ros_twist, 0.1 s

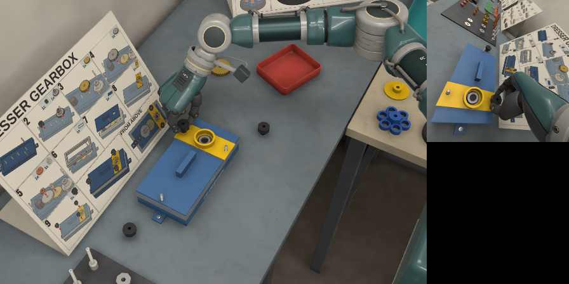R 619 -167 77, 1 0 -100, 32 95 0, 11, tips 16 28 124, 15 65 125, 7 45 63, -10 43 56, -22 42 51. Base. Camera 171 486 1043, 30 -53 -79, -87 -50 0

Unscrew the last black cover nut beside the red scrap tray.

twist: {linear: {x: 0.008, y: 0.007, z: 0.005}, angular: {x: 0.03, y: 0.01, z: -0.16}}
gripper: {position: 0.000}
thumb: {thumb_x: 0.009, thumb_y: -0.089, thumb_z: 0.025}
index: {index_x: -0.012, index_y: 0.079, index_z: 0.023}
middle: {middle_x: 0.000, middle_y: 0.000, middle_z: 0.000}
ring: {ring_x: 0.000, ring_y: 0.000, ring_z: 0.000}
little: {little_x: 0.000, little_y: 0.000, little_z: 0.000}
cmd_vel: {linear: {x: 0.000, y: 0.000}, angular: {z: 0.00}}
